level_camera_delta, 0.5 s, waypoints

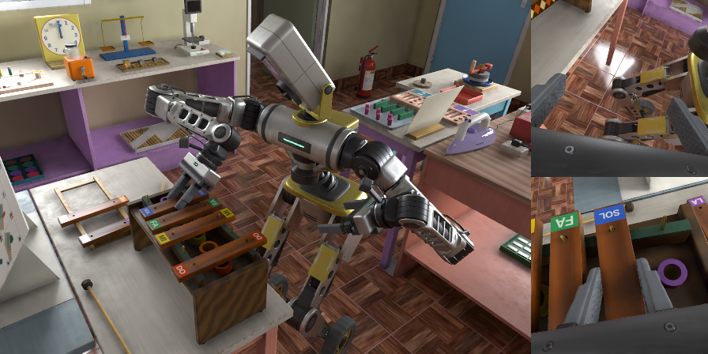R -207 639 884, -60 68 -43, -59 0 81, 37. L 201 640 838, -64 52 56, 64 -3 77, 110. Base. Camera 1599, 2 53 85, 100 -4 0

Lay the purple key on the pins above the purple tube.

R500496500500500500513 L500500500 B500500500
